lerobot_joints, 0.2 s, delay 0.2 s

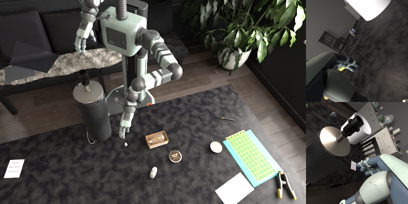R joints 163 -8 66 67 78 -44 -18, 435 45 528, 0 0 -100, 100 0 0, 81, tips 13 -10 103, 18 89 104, 3 90 105, -11 90 102. L joints 93 55 93 95 65 34 -43, 602 317 191, 14 3 -99, -95 -26 -15, 74, tips 12 4 104, 20 -82 105, 5 -83 106, -9 -34 55. Torso joints 713. Camera 1054 625 1200, -56 -20 -81, -42 90 7
{"right_j1.pos": 163.3, "right_j2.pos": -8.2, "right_j3.pos": 65.8, "right_j4.pos": 67.4, "right_j5.pos": 77.8, "right_j6.pos": -44.2, "right_j7.pos": -17.5, "right_grip.pos": 100, "right_thumb_x.pos": 12.5, "right_thumb_y.pos": -10.3, "right_thumb_z.pos": 103.3, "right_index_x.pos": 17.8, "right_index_y.pos": 89.0, "right_index_z.pos": 104.3, "right_middle_x.pos": 3.3, "right_middle_y.pos": 89.6, "right_middle_z.pos": 105.3, "right_ring_x.pos": -10.6, "right_ring_y.pos": 89.9, "right_ring_z.pos": 102.2, "left_j1.pos": 92.7, "left_j2.pos": 55.3, "left_j3.pos": 92.7, "left_j4.pos": 95.5, "left_j5.pos": 64.9, "left_j6.pos": 33.9, "left_j7.pos": -43.2, "left_grip.pos": 92, "left_thumb_x.pos": 12.0, "left_thumb_y.pos": 4.2, "left_thumb_z.pos": 104.4, "left_index_x.pos": 20.0, "left_index_y.pos": -82.4, "left_index_z.pos": 105.4, "left_middle_x.pos": 4.9, "left_middle_y.pos": -82.5, "left_middle_z.pos": 105.6, "left_ring_x.pos": -8.7, "left_ring_y.pos": -33.9, "left_ring_z.pos": 55.1, "t1.pos": 713.2}

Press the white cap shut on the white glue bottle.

{"right_j1.pos": 163.7, "right_j2.pos": -8.9, "right_j3.pos": 64.9, "right_j4.pos": 65.7, "right_j5.pos": 78.2, "right_j6.pos": -45.4, "right_j7.pos": -18.9, "right_grip.pos": 100, "right_thumb_x.pos": 12.5, "right_thumb_y.pos": -10.3, "right_thumb_z.pos": 103.3, "right_index_x.pos": 17.8, "right_index_y.pos": 89.0, "right_index_z.pos": 104.3, "right_middle_x.pos": 3.3, "right_middle_y.pos": 89.6, "right_middle_z.pos": 105.3, "right_ring_x.pos": -10.6, "right_ring_y.pos": 89.9, "right_ring_z.pos": 102.2, "left_j1.pos": 93.3, "left_j2.pos": 55.4, "left_j3.pos": 92.9, "left_j4.pos": 95.6, "left_j5.pos": 65.7, "left_j6.pos": 33.6, "left_j7.pos": -43.0, "left_grip.pos": 92, "left_thumb_x.pos": 12.3, "left_thumb_y.pos": 4.7, "left_thumb_z.pos": 104.4, "left_index_x.pos": 20.0, "left_index_y.pos": -82.3, "left_index_z.pos": 105.4, "left_middle_x.pos": 5.2, "left_middle_y.pos": -82.2, "left_middle_z.pos": 105.3, "left_ring_x.pos": -8.7, "left_ring_y.pos": -33.8, "left_ring_z.pos": 54.7, "t1.pos": 669.7}
